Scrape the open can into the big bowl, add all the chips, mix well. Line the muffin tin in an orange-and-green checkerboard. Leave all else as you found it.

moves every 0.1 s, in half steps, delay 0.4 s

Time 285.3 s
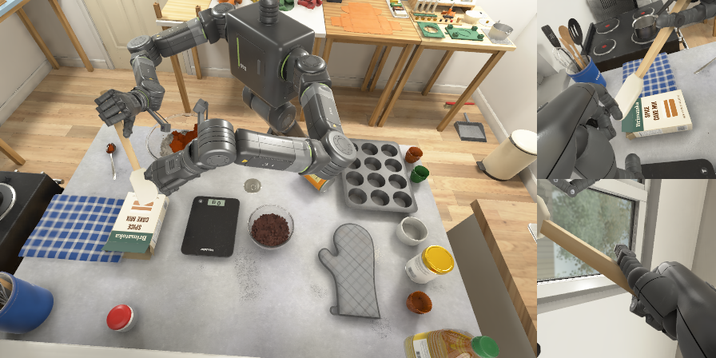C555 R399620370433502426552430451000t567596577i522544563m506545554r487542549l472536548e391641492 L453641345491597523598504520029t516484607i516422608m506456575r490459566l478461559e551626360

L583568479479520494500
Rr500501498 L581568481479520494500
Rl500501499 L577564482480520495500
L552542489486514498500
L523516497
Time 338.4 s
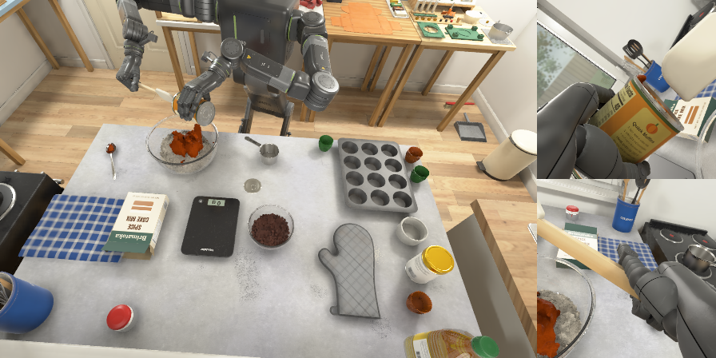C555 R391662456532592476453494412000t565598576i523544558m505545553r487542547l472538545e361621564 L449643411479581445564554555058t518490624i520416624m504419626r488418621l473414609e551637434

R565482481552486456500 L503494500461508518500
R563476483552486456500 L503492500461508518500
R558472483551486457500 L503492500460508520500e519540518
R553468481548486460500 L501494501462508519500
R548462482543488466500 L500494503468508516500
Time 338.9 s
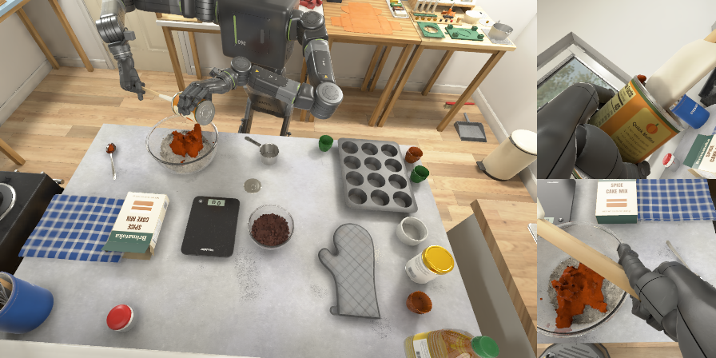C555 R403659455563575520470548417000t565598576i523544558m505545553r487542547l472538545e362615543 L448641410462554425555578528058t518490624i520416624m504419626r488418621l473414609e557648437

R542458482539490471500 L501496501474508516500
R538454481536490473500 L504494501475508518500
R533462482528492479500 L504498501479506513500
R526474486514496488500
R518488495501496496500 L502498504
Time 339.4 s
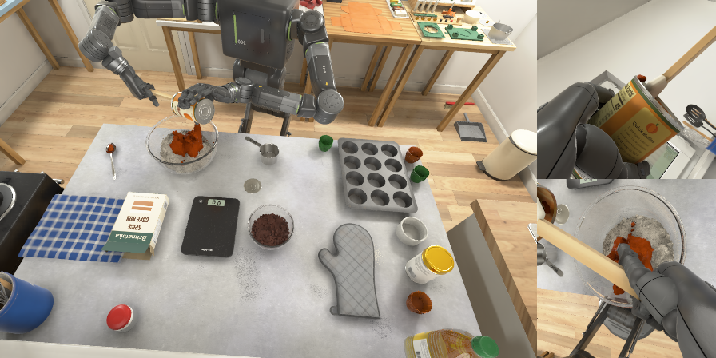C555 R415650451578538551499581442000t565598576i523544558m505545553r487542547l472538545e368614520 L447639410451524417543590501058t518490624i520416624m504419626r488418621l473414609e560657441

R511494500497496500500
R510504504496496502500
R511516505493496504500 L501498501503498497500
R514528508492498506500e495498509 L501498499506498497500
R516534507489498509500e493502510 L500496500506498497500
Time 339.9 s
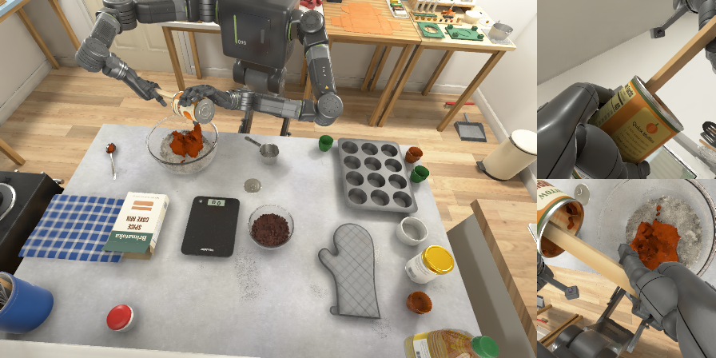C555 R421644449578524558508588453000t564598575i523544558m505545553r487542547l472538545e373614511 L447639410447514416538592491057t517490624i520416624m504419626r487418621l473414609e561661443

R513530504483500515500e491496519 L501496501511498494500
R508524500468504525500 L501498501522494488500
R504520498457508534500 L501498501531492485500e490464482
R501518496453510538500 L502496504533492482500
R498518493454510540500 L502498504532492481500
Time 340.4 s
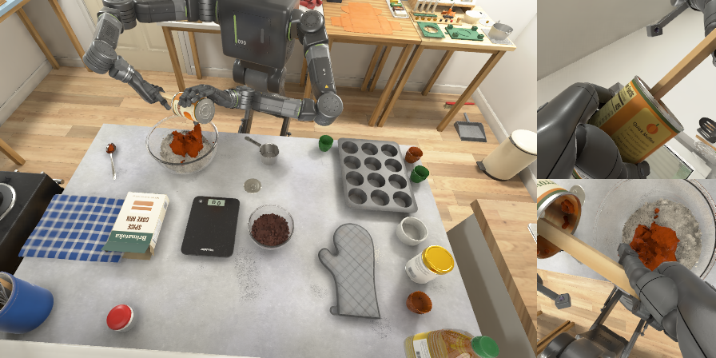C555 R423651449576532556502585448000t565598575i523544558m505545553r487542547l472538545e372614513 L447639410449519416541591496058t517490624i520416624m504419626r487418621l473414609e561659442

R495516490454510540500 L501498501533492482500
R495514487454510540500 L503498500533492482500
R494512486454510540500 L504498501535494481500e480456484
R494510486454510540500 L504498504535494481500
R491508486454510540500e496486521 L504498504533494482500
